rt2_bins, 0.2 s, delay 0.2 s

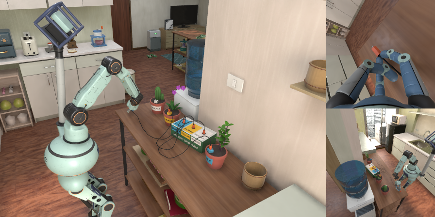R 434 275 40, 3 71 -71, 21 -70 -69, 14, tips 0 27 100, 10 2 144, -8 1 143. Base. Camera -182 -1401 1017, 42 77 -48, 88 -48 1

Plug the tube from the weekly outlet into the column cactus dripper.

0 137 121 140 124 101 143 254 128 128 128 128 128 128 128 128 128 128 128 128
